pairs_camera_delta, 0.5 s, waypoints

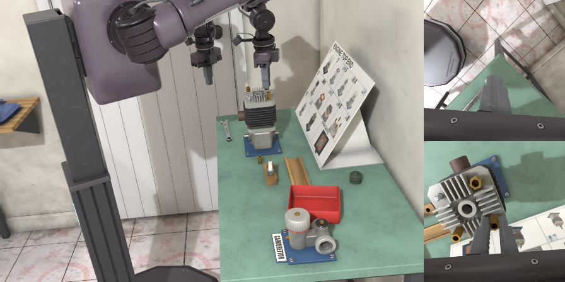R 177 -186 1473, 12 88 46, 28 -48 83, 12. L -10 -226 1718, 11 88 47, 77 -37 51, 0. Base. Camera 755, -11 -88 -47

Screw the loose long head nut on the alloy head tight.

R: position x=+0 y=+1 z=+0 rotation rx=+7.8 ry=+59.0 rz=+31.4 grip=-12 | L: position x=+0 y=+0 z=+0 grip=+1 | base forward=+0 left=+0 turn_left=+0.0
